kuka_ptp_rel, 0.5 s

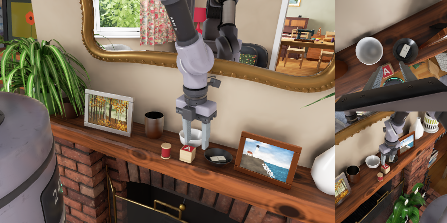R joints -23 62 87 -2 25 -19, 540 226 70, 14 9 -99, 54 -84 0, 52. Torso joints 410. Camera 227 -386 455, 30 87 -39, 95 -32 4

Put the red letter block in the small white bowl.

PTP_REL {A1 -1.00, A2 -0.47, A3 2.79, A4 3.66, A5 -0.89, A6 -12.35}
GRIP(55.1)
